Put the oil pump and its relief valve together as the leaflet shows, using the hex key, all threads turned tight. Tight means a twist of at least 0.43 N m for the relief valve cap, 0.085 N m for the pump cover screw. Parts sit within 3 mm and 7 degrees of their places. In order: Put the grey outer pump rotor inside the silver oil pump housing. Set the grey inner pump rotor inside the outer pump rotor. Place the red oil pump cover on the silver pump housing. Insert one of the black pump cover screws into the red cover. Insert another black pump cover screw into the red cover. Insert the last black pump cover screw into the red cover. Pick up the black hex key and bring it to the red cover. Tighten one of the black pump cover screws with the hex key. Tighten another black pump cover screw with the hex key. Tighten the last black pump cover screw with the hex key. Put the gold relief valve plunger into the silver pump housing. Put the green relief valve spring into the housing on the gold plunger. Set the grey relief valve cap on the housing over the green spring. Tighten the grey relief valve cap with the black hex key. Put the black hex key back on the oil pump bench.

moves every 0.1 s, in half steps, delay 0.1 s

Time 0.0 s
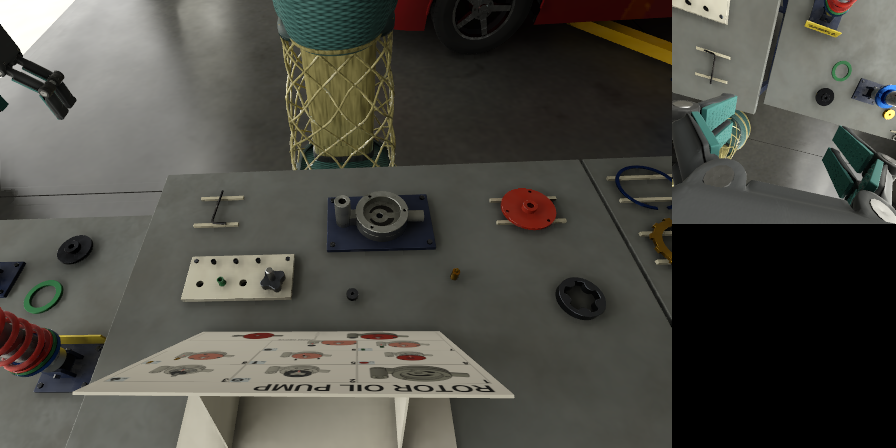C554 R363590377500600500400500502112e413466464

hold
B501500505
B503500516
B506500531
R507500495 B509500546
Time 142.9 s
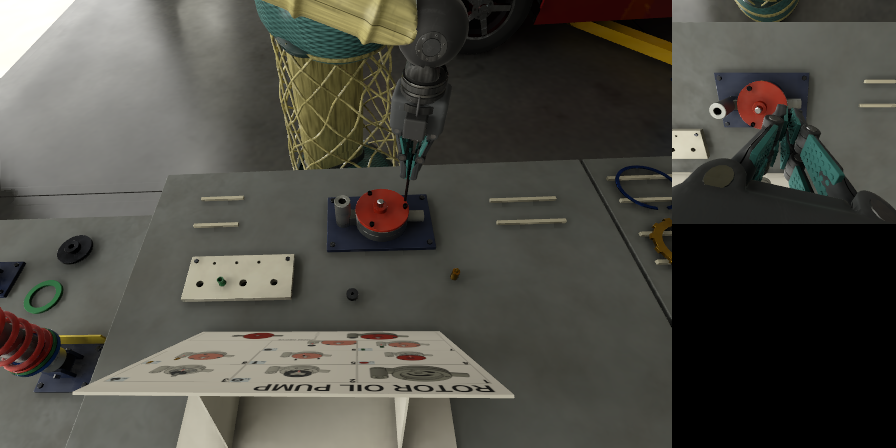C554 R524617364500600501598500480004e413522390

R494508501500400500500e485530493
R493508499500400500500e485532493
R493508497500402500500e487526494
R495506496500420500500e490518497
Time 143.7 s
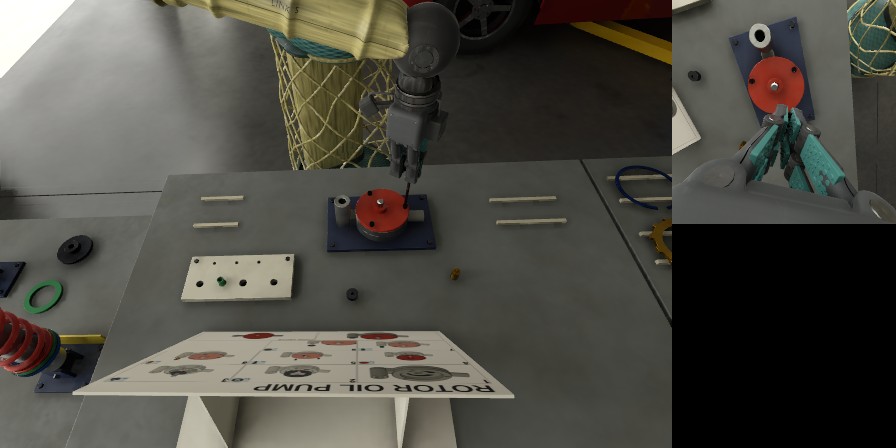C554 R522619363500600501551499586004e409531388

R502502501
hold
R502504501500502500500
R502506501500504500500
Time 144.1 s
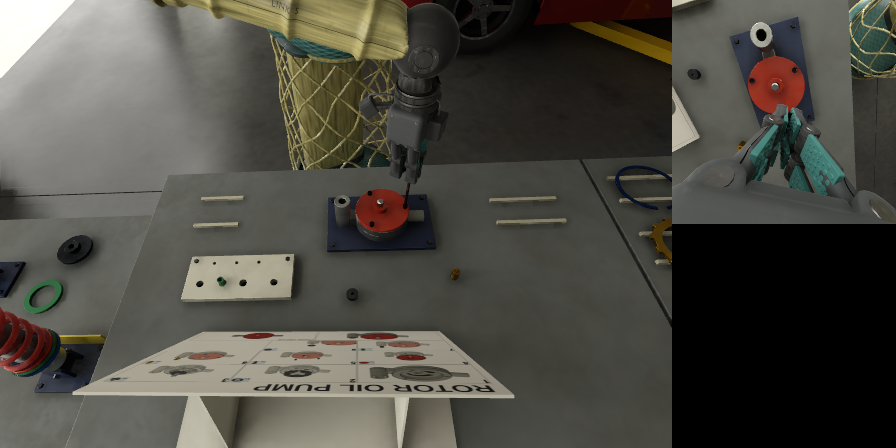C554 R522620363500600501551499586004e409531388

R502506501
R500506500500504500500
R502506501500516500500
R502502504500532500500
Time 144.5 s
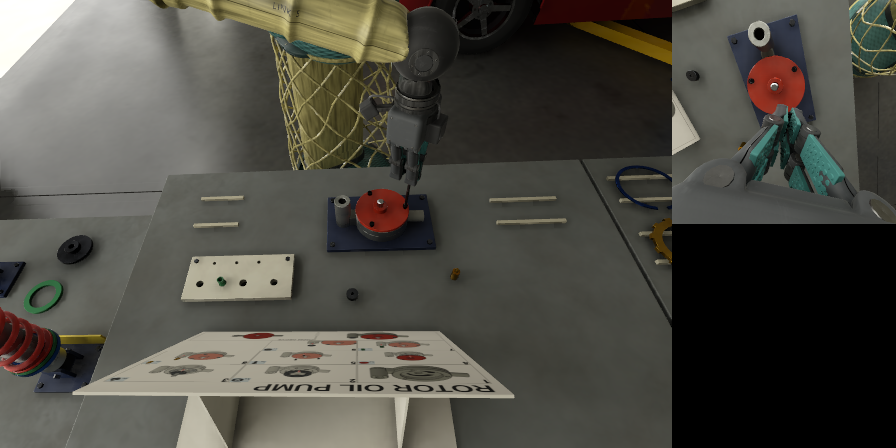C554 R522621363500600501553499585004e409531388

R503502505500562500500e504494501
R505502507500588500500
R508502506500598500500e514482501
R509502505502598501500e517482501
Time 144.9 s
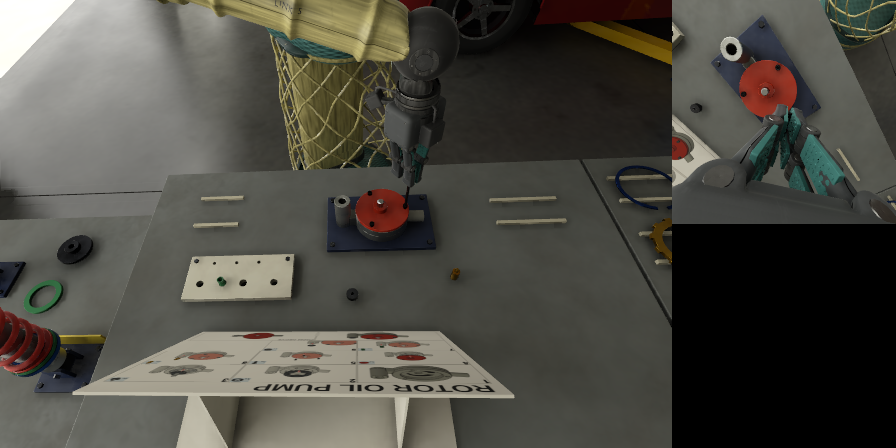C554 R523621364501600500585499553004e410528389

R512502502502600501500e517482501
R510502500503602500500e519480502
R511502499501604498500e520476504
R510502498500602500500e520476504
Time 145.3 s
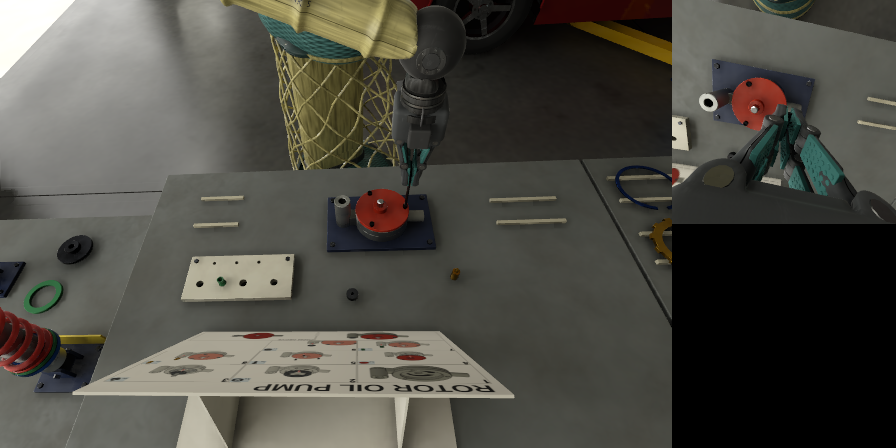C554 R525621364500600501598500479004e414524389

R508502496500602500500e519476505
R508502493500602500500e519476505
R506502492500604500500e521474506
R505502491500606500500e519472508
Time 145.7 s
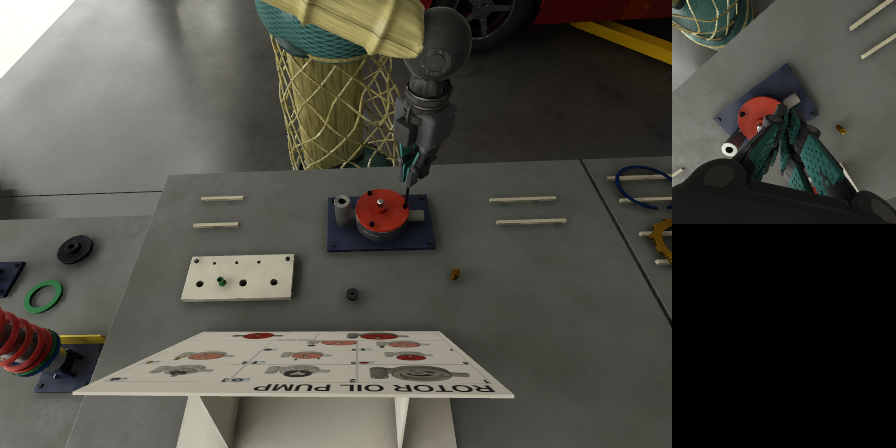C554 R526621363500600501554501416004e419518390

R502502491500608500500e521470509
R500502490500610500500e521468512
R499502492500608500500e521468512
R496502492499608502500e523466513
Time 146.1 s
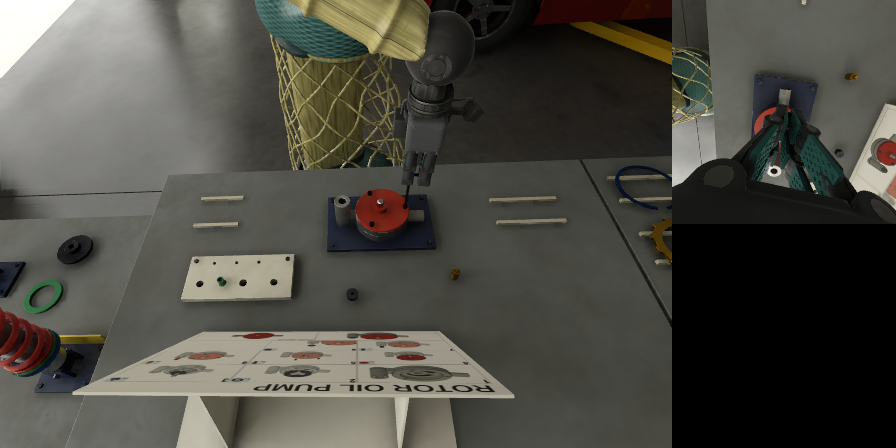C554 R526621361500600502485501401004e423511392

R493502492499608502500e523464516
R492502494499608502500e525462517
R493502497499608502500e528458520
R491502498499608502500e531456522
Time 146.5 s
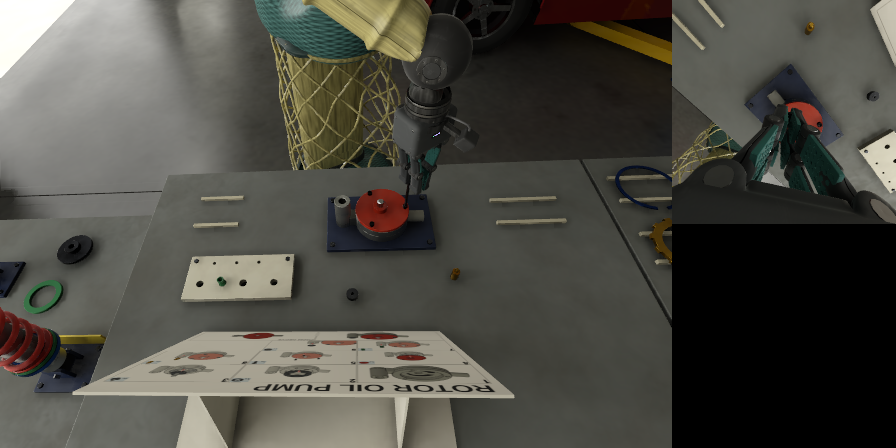C554 R525621359500600501411501454004e428504396

R490502500499608502500e534454525
R490502502499608502500e540452527
R492502504499608502500e546452529
R493502505502606501500e550452533
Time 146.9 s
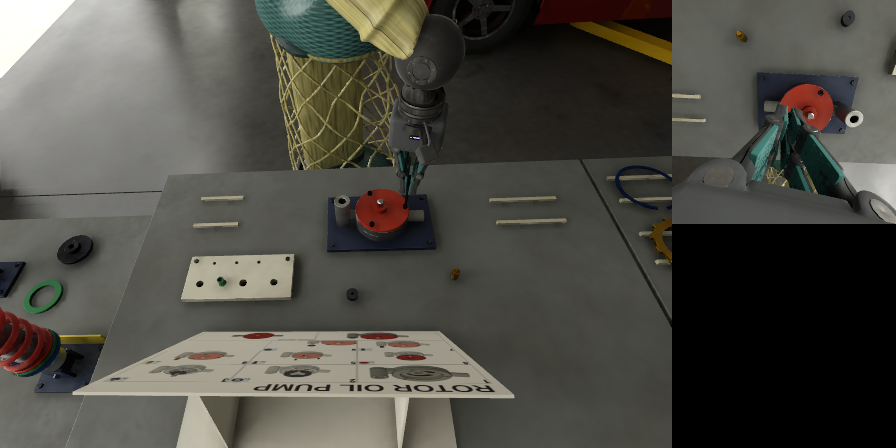C554 R523621359501600501406500535004e435494401

R497502507500596503500e553454533
R498502509499576502500e547462528
R499502507499550502500e533476519
R500502503
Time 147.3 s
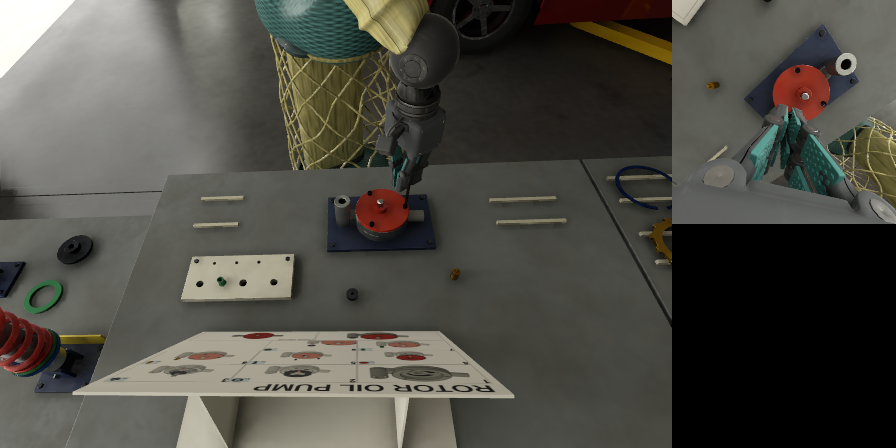C554 R522621360501600501447499585004e445484408

R500502500502506501500
hold
R500502500500498500500
R502500501500494500500
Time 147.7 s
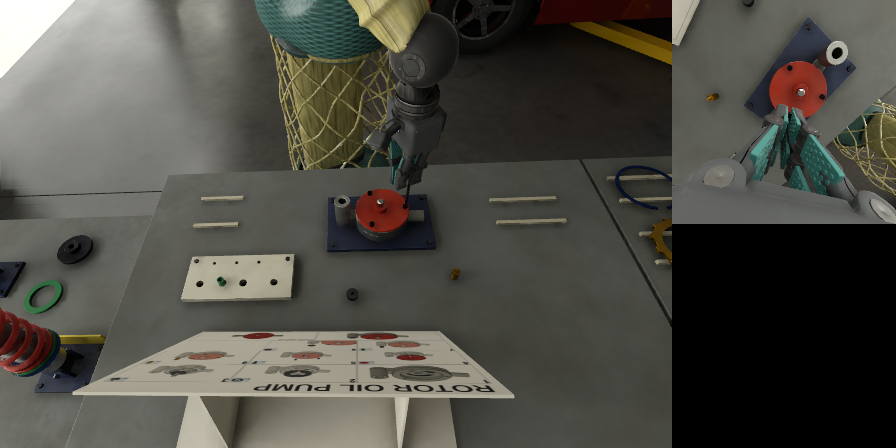C554 R522621360501600501463499593004e447483409

R501496498500490500500
R501492498500476500500
R503490497500454500500
R504494495500430500500e461530476
